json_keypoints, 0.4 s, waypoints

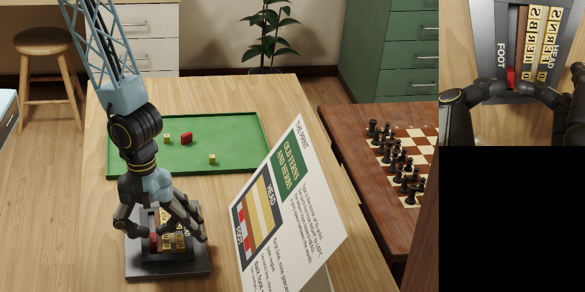R 548 -111 53, 10 1 -99, 98 16 10, 12, tips 0 -19 158, 30 103 173, 0 16 161, -30 103 173. Camera 698 -1245 1030, -1 84 -55, 100 3 3
{"arm": {"points": [535.7, -112.1, 172.8, 532.5, -113.3, 51.8, 563.8, -108.2, 55.1], "thumb": [0.0, -18.9, 158.3], "index": [30.3, 102.6, 172.9], "middle": [0.0, 16.3, 160.8], "ring": [-30.3, 103.2, 173.0]}}

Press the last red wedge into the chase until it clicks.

{"arm": {"points": [541.1, -60.0, 206.4, 536.9, -61.5, 85.4, 569.3, -59.6, 88.7], "thumb": [0.0, -19.1, 157.5], "index": [30.3, 123.1, 158.2], "middle": [0.0, 17.5, 160.1], "ring": [-30.3, 124.5, 156.9]}}
